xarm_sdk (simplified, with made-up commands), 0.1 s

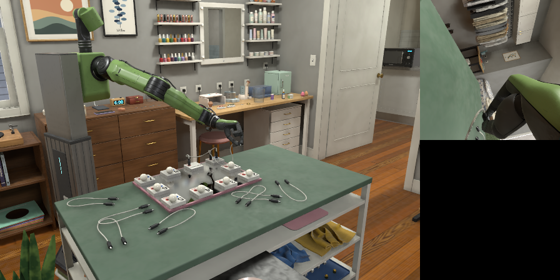R 316 -755 948, -29 -68 -67, 68 -64 36, 1, tips 14 35 124, 16 57 125, 7 44 66, -10 42 59. Base. Camera -920 -1585 1415, 74 60 -29, 63 -78 -2
arm.set_servo_cartesian([316.1, -755.3, 947.7, 152.0, 40.5, 27.7])
arm.set_gripper_position(7)
arm.move_thumb(14.2, 34.8, 124.2)
arm.move_index(16.0, 57.0, 125.1)
arm.move_middle(6.8, 44.1, 65.6)
arm.move_ring(-9.9, 41.6, 58.7)
base.move(0.0, 0.0, 0.0)

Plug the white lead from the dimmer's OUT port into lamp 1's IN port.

arm.set_servo_cartesian([312.2, -755.1, 956.9, 147.9, 34.3, 18.2])
arm.set_gripper_position(0)
arm.move_thumb(15.1, 40.7, 122.5)
arm.move_index(16.9, 51.2, 123.3)
arm.move_middle(6.8, 44.1, 65.8)
arm.move_ring(-9.9, 41.5, 58.8)
